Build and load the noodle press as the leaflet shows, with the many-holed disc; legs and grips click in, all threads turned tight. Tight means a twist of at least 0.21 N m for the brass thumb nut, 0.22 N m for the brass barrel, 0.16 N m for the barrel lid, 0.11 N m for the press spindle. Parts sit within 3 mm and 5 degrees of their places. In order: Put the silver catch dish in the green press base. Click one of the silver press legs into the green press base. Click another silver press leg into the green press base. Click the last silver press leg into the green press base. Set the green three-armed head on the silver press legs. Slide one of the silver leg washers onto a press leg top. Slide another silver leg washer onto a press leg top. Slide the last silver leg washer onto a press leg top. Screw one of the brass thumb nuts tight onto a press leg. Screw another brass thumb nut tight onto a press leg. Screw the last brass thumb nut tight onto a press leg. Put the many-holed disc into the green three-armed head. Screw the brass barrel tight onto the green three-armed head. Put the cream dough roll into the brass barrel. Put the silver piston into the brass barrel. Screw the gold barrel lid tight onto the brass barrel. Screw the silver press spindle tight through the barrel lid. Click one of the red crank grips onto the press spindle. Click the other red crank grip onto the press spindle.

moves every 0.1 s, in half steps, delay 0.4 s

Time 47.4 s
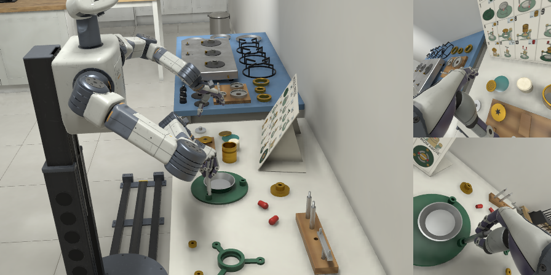C527 R486730621506599490598493480007t516535625i524556625m507558626r490543556l478542551e473673550 L489717728500600500433500425096t515528614i521378614m504377615r488378612l471381591e417656771

R500494500
hold
hold
hold
R498500502494500495500
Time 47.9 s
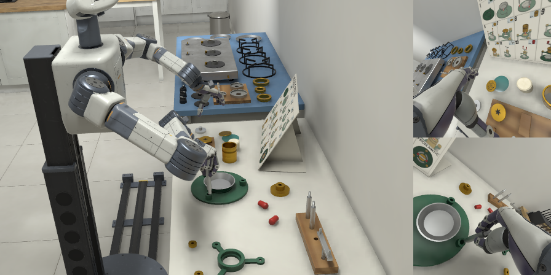C527 R486728621506599489598492480007t516535625i524556625m507558626r490543556l478542551e473673550 L489717728500600500433500425096t515528614i521378614m504377615r488378612l471381591e417656771

R495500506489500491500
R497502506489500493500
R500504502
R500506500
R500506500
R500506500t501520492i499492497
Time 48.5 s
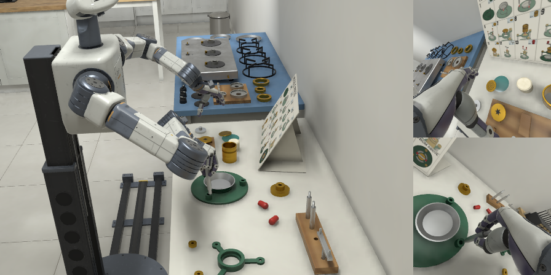C527 R486728621509599485597488481007t516535625i524556625m507558626r490543556l478542551e474673552 L489717728500600500433500425096t515528614i521378614m504377615r488378612l471381591e417656771

R500506500
R500508500
R500510500
R500498500
R500498498
